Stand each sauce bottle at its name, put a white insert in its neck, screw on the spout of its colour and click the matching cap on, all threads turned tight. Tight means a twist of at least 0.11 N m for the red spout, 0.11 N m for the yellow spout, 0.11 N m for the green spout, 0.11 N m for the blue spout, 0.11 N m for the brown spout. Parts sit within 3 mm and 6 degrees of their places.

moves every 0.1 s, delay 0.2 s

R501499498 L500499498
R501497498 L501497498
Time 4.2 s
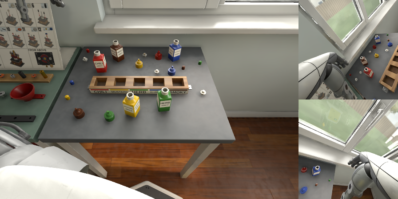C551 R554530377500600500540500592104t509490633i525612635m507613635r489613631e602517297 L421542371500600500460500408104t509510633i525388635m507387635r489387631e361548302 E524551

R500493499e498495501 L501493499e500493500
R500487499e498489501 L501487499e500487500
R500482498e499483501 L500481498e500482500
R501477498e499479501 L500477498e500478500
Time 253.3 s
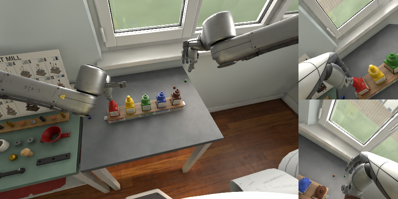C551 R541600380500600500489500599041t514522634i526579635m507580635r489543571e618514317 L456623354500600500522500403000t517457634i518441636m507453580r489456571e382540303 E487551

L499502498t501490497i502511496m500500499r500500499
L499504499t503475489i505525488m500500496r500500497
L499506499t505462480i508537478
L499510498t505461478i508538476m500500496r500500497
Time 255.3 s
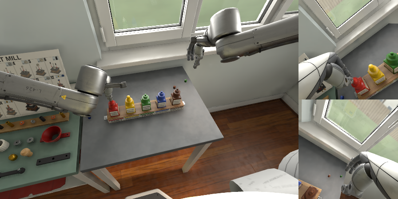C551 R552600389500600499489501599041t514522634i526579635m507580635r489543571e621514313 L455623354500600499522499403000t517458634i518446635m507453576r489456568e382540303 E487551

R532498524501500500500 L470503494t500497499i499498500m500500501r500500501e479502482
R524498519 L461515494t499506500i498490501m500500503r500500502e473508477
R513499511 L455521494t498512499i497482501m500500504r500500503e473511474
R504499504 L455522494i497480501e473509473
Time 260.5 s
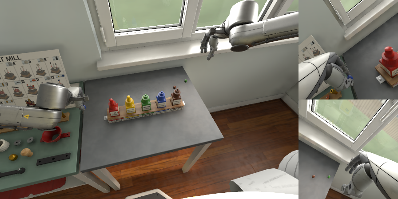C551 R567600401500600500489500599041t514522634i526579635m507580635r489543571e624515312 L423631352500600500522500403002t517461634i517437635m507451568r489454560e362540283 E487551

R500499500 L551481508500500500500t501487496e532493536
L555491508t501487496e539501540
L556495509t501487496e540503539
L555497508t501486496e545505537
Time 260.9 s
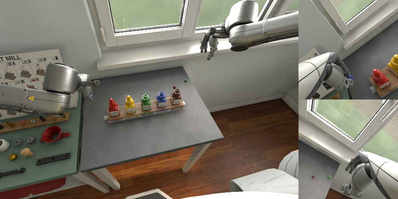C551 R567600401500600500489500599041t514522634i526579635m507580635r489543571e623514312 L441620355500600500522500403002t517462634i517437635m507451567r489453560e374535296 E487551

L555496509t501486496e546504534
L555497508t501486495e548505531
L555496509t501486495e549503528
L555497508t501487495e551504525
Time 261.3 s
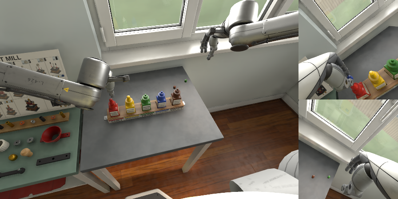C551 R567600401500600500489500599041t514522634i526579635m507580635r489543571e623515312 L464619359500600500523500403002t517462634i517437635m507451567r489453560e392537310 E487551

L555496508t501487496e549505521
L555497508t501487496e550506518
L555497508t501487496e551505515
L555496509t501486496e552504512
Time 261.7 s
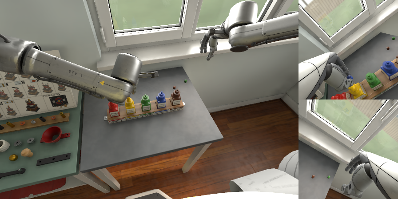C551 R567600401500600500489500599041t514522634i526579635m507580635r489543571e623515312 L486618362500600500522500403002t517462634i517437635m507451567r489453560e412538318 E487551

Re497498503 L554499508t501486496e552508509
L544504506t501486496e543511506
L527514503t501487495e528515504
L511518501t501487495e515516501
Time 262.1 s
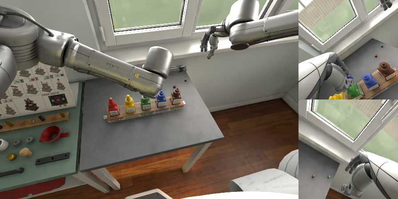C551 R567599401500600500489500599041t514522634i526579635m507580635r489543571e622513312 L509617366500600500522500403002t517462634i517437635m507451567r489453560e433540322 E487551

L502510500t501487495
Lt501487496
Lt501487496
Lt501487496
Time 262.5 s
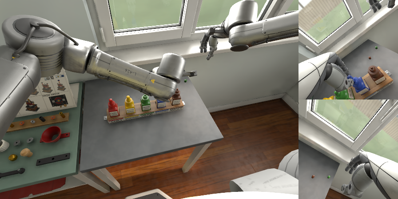C551 R567600401500600500489500599041t514522634i526579635m507580635r489543571e622514312 L514623367500600500523500403002t517462634i517437635m507451567r489453560e436544323 E487551

L499501499t501487496
L498504498t501487496
L498506498t501487496
L499507498t501487496
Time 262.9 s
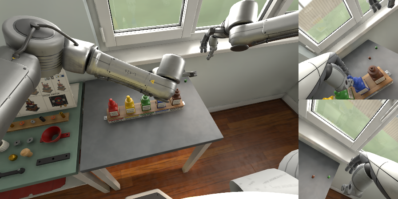C551 R567600401500600500489500599041t514522634i526579635m507580635r489543571e622514312 L514623367500600500522500403002t517462634i517437635m507451567r489453560e436545323 E487551

L499507499t501487496
L499506499t500487496i502514495
L499504499t500487496
L499502498t500486496
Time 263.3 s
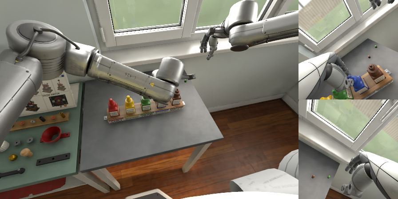C551 R567600401500600500489500599041t514522634i526579635m507580635r489543571e622514312 L514627367500600500522500403002t517462634i517437635m507451567r489453560e436547323 E487551

Lt500486496
Lt500486496
Lt500486495
Lt500493498i501507498
